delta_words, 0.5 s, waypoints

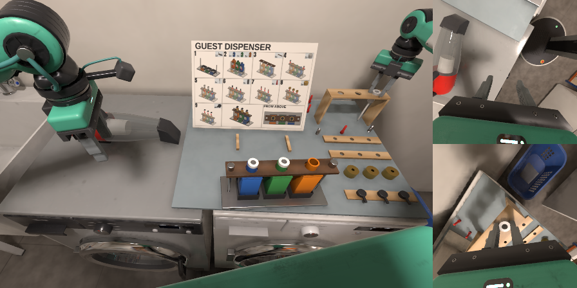R 555 411 594, 1 100 0, 74 -1 -67, 24. L -233 316 271, 0 100 0, 22 0 -97, 54. Base. Camera 568, 0 76 65, 100 0 0

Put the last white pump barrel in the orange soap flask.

R up 27 away 1 close 10 L right 0 B500500500
